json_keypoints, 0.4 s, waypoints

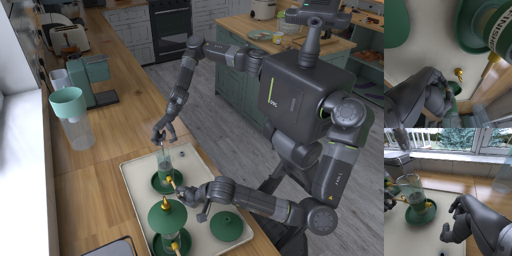R 459 -234 94, 10 57 -82, 99 -17 0, 17, tips 17 25 107, 17 69 108, 6 44 74, -10 41 66, -21 39 60. L 526 -11 68, 51 -86 -9, 17 -1 98, 0, tips 18 -34 106, 19 -55 108, 7 -44 64, -10 -41 58, -21 -41 53. Base. Camera 757 575 860, -36 -69 -62, -87 49 -3
{"right": {"points": [447.4, -302.2, 191.9, 440.8, -231.1, 93.7, 477.1, -237.2, 93.7], "thumb": [16.8, 24.6, 106.6], "index": [17.0, 69.0, 107.7], "middle": [6.3, 43.8, 73.9], "ring": [-9.6, 40.7, 66.5], "little": [-21.0, 38.8, 59.6]}, "left": {"points": [465.7, 92.3, 79.1, 528.0, -10.7, 77.9, 524.5, -10.6, 57.8], "thumb": [18.0, -34.3, 106.1], "index": [18.9, -55.1, 108.0], "middle": [6.6, -44.3, 64.1], "ring": [-10.3, -41.4, 58.0], "little": [-21.4, -41.1, 52.6]}, "base": [0.0, 0.0, 0.000]}

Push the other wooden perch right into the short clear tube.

{"right": {"points": [446.2, -300.3, 179.2, 438.4, -229.3, 81.1, 474.4, -234.7, 81.1], "thumb": [16.9, 24.8, 106.3], "index": [17.1, 66.1, 107.6], "middle": [6.3, 43.8, 74.0], "ring": [-9.6, 40.7, 65.5], "little": [-20.8, 38.7, 59.6]}, "left": {"points": [465.8, 92.2, 79.1, 528.2, -10.8, 77.6, 524.7, -10.6, 57.9], "thumb": [18.3, -37.2, 104.9], "index": [19.7, -51.4, 106.0], "middle": [6.6, -44.3, 64.0], "ring": [-9.7, -41.0, 58.0], "little": [-20.2, -40.2, 53.3]}}
